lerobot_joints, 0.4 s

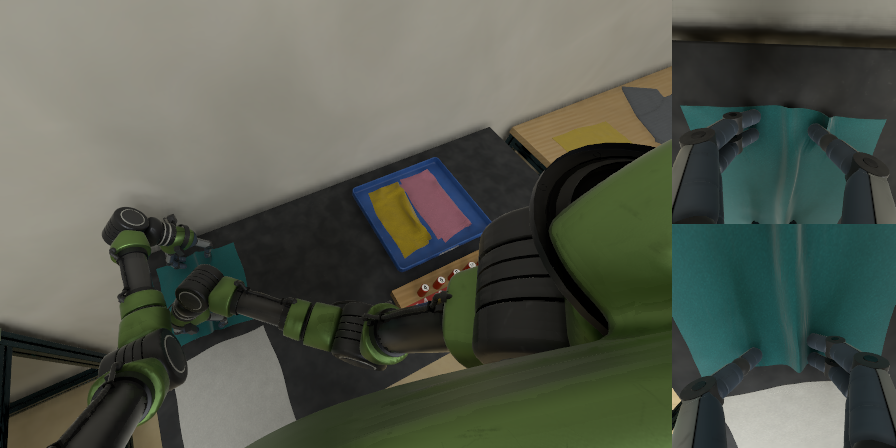R joints -48 15 78 26 -63 136, 406 198 17, 0 -1 -100, -7 -100 1, 49, tips 0 -33 145, 12 33 146, -12 33 146. L joints 3 26 62 39 -93 83, 613 185 17, 0 1 -100, -7 -100 -1, 52, tips 0 35 146, 12 -33 147, -12 -35 147. Torso joints 732. Base. Camera 93 -29 861, 45 -22 -86, -43 -90 0
{"right_j1.pos": -47.7, "right_j2.pos": 14.6, "right_j3.pos": 78.5, "right_j4.pos": 26.1, "right_j5.pos": -63.0, "right_j6.pos": 135.9, "right_grip.pos": 39, "right_thumb_x.pos": 0.0, "right_thumb_y.pos": -33.0, "right_thumb_z.pos": 145.1, "right_index_x.pos": 11.5, "right_index_y.pos": 33.1, "right_index_z.pos": 146.2, "right_middle_x.pos": -11.5, "right_middle_y.pos": 33.3, "right_middle_z.pos": 146.3, "left_j1.pos": 3.4, "left_j2.pos": 25.5, "left_j3.pos": 62.4, "left_j4.pos": 39.1, "left_j5.pos": -92.9, "left_j6.pos": 83.0, "left_grip.pos": 42, "left_thumb_x.pos": 0.0, "left_thumb_y.pos": 35.3, "left_thumb_z.pos": 145.6, "left_index_x.pos": 11.5, "left_index_y.pos": -33.4, "left_index_z.pos": 146.7, "left_middle_x.pos": -11.5, "left_middle_y.pos": -35.0, "left_middle_z.pos": 146.9, "t1.pos": 731.8, "forward.pos": 0.0, "left.pos": 0.0, "turn_left.pos": 0.0}

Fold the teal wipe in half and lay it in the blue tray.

{"right_j1.pos": -47.7, "right_j2.pos": 14.7, "right_j3.pos": 78.2, "right_j4.pos": 26.0, "right_j5.pos": -62.9, "right_j6.pos": 135.9, "right_grip.pos": 30, "right_thumb_x.pos": 0.0, "right_thumb_y.pos": -24.5, "right_thumb_z.pos": 144.4, "right_index_x.pos": 11.5, "right_index_y.pos": 26.9, "right_index_z.pos": 145.9, "right_middle_x.pos": -11.5, "right_middle_y.pos": 27.1, "right_middle_z.pos": 145.8, "left_j1.pos": 3.4, "left_j2.pos": 25.6, "left_j3.pos": 62.1, "left_j4.pos": 39.0, "left_j5.pos": -92.8, "left_j6.pos": 82.9, "left_grip.pos": 18, "left_thumb_x.pos": 0.0, "left_thumb_y.pos": 17.6, "left_thumb_z.pos": 141.3, "left_index_x.pos": 11.5, "left_index_y.pos": -19.5, "left_index_z.pos": 143.6, "left_middle_x.pos": -11.5, "left_middle_y.pos": -21.0, "left_middle_z.pos": 143.7, "t1.pos": 731.5, "forward.pos": 0.1, "left.pos": -0.1, "turn_left.pos": 0.0}
